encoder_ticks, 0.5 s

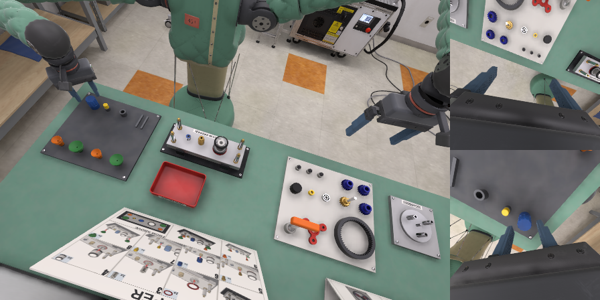R joints 92 67 -79 127 -82 99 -157, 590 -312 63, -1 1 -100, 62 -79 -1, 47. L joints -17 126 24 97 124 -89 20, 688 531 273, 0 0 -100, 0 -100 0, 110. Torso joints 481. Base. Camera 1011 140 678, -45 6 -89, -14 98 13
3090,2811,1152,3498,1120,3178,264,47,1853,3478,2325,3155,3458,1040,2276,110,481,0,0,2048

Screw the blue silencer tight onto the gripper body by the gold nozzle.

3069,2812,1143,3505,1092,3163,265,47,1853,3478,2325,3155,3458,1040,2276,110,481,0,0,2048
